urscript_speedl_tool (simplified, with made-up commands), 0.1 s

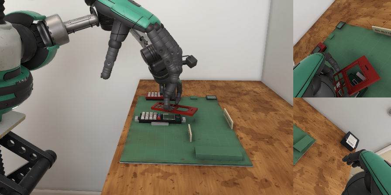R -13 110 479, 0 100 0, 100 0 -7, 96, tips 15 -12 123, 21 106 124, 4 106 125, -13 107 122, -28 104 102. L 86 318 873, 3 100 -3, -43 -2 -90, 34, tips 15 -13 110, 15 -79 109, 6 -45 62, -10 -42 56, -22 -41 51. Base. Camera 365, 0 31 95, 100 0 0

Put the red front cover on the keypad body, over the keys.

right: speedl(in_tool([0.000, 0.000, 0.000, 0.00, 0.00, 0.00]), a=5)
right: rq_move(0)
right: set_thumb([0.000, 0.000, 0.000])
right: set_index([0.000, 0.000, 0.000])
right: set_middle([0.000, 0.000, 0.000])
right: set_ring([0.000, 0.000, 0.000])
right: set_little([0.000, 0.000, 0.000])
left: speedl(in_tool([-0.086, 0.050, 0.006, 0.05, 0.11, -0.82]), a=5)
left: rq_move(205)
left: set_thumb([0.000, 0.000, 0.000])
left: set_index([0.000, 0.000, 0.000])
left: set_middle([0.000, 0.000, 0.000])
left: set_ring([0.000, 0.000, 0.000])
left: set_little([0.000, 0.000, 0.000])
set_base([0.000, 0.000, 0.00])
